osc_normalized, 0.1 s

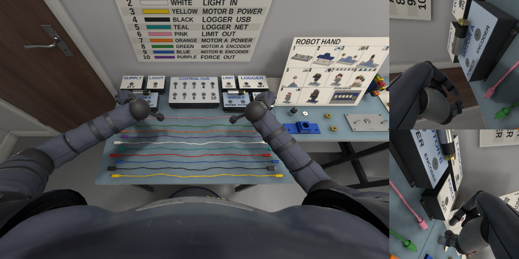R 516 -330 77, 3 -70 -71, 100 1 3, 2, tips 16 33 123, 16 58 124, 6 43 73, -10 40 65, -21 39 59. L 514 314 86, 0 71 -71, -100 -4 -3, 0, tips 15 -35 122, 16 -57 123, 6 -43 73, -10 -40 65, -21 -39 59. Base. Head 0 63. Camera 113 0 667, 45 0 -89, 0 -100 0

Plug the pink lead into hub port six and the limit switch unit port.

[0.000, 0.000, 0.000, 0.000, 0.000, 0.000, 0.91, -0.004, -0.052, 0.020, -0.009, 0.058, 0.020, 0.000, 0.000, 0.017, 0.000, 0.000, 0.014, -0.001, 0.003, 0.010, -0.002, -0.004, -0.010, 0.000, 0.000, 0.000, 1.00, 0.007, -0.052, -0.015, 0.011, 0.052, -0.016, -0.002, 0.006, -0.013, 0.000, 0.000, -0.010, 0.000, 0.000, -0.009, 0.000, 0.000, 0.000, 0.000, 0.000]
